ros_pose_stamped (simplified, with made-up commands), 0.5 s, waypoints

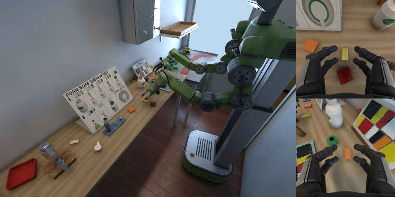R 666 -193 65, 44 64 -63, 82 -57 -1, 41, tips 18 -28 147, 18 29 147, -18 29 147, -18 -29 147. L 610 177 71, 59 -9 -80, -15 -99 0, 42, tips 18 29 147, 18 -29 147, -18 -28 147, -18 29 146. Base. Camera 253 918 712, 32 -70 -63, -91 -40 -2
right_pose: {position: {x: 0.6661, y: -0.1933, z: 0.0652}, orientation: {x: -0.800, y: -0.417, z: -0.381, w: 0.204}}
right_gripper: {position: 0.0409}
right_thumb: {thumb_x: 0.0184, thumb_y: -0.0282, thumb_z: 0.1468}
right_index: {index_x: 0.0184, index_y: 0.0287, index_z: 0.1465}
right_middle: {middle_x: -0.0184, middle_y: 0.0289, middle_z: 0.1470}
right_ring: {ring_x: -0.0184, ring_y: -0.0287, ring_z: 0.1468}
left_pose: {position: {x: 0.6104, y: 0.1766, z: 0.0709}, orientation: {x: 0.946, y: -0.070, z: 0.315, w: 0.023}}
left_gripper: {position: 0.0417}
left_thumb: {thumb_x: 0.0184, thumb_y: 0.0290, thumb_z: 0.1467}
left_index: {index_x: 0.0184, index_y: -0.0287, index_z: 0.1466}
left_middle: {middle_x: -0.0184, middle_y: -0.0285, middle_z: 0.1466}
left_ring: {ring_x: -0.0184, ring_y: 0.0287, ring_z: 0.1464}
base: {forward: 0.0000, left: 0.0000, turn_left: 0.000}

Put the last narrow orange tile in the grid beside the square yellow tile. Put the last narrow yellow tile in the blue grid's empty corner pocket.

right_pose: {position: {x: 0.6761, y: -0.1909, z: 0.0464}, orientation: {x: -0.783, y: -0.442, z: -0.382, w: 0.216}}
right_gripper: {position: 0.0406}
right_index: {index_x: 0.0184, index_y: 0.0279, index_z: 0.1468}
right_middle: {middle_x: -0.0184, middle_y: 0.0296, middle_z: 0.1469}
right_ring: {ring_x: -0.0184, ring_y: -0.0286, ring_z: 0.1469}
left_pose: {position: {x: 0.6113, y: 0.1766, z: 0.0451}, orientation: {x: 0.946, y: -0.070, z: 0.316, w: 0.023}}
left_gripper: {position: 0.0412}
left_index: {index_x: 0.0184, index_y: -0.0285, index_z: 0.1470}
left_middle: {middle_x: -0.0184, middle_y: -0.0280, middle_z: 0.1463}
left_ring: {ring_x: -0.0184, ring_y: 0.0281, ring_z: 0.1462}
base: {forward: -0.0001, left: -0.0001, turn_left: 0.000}
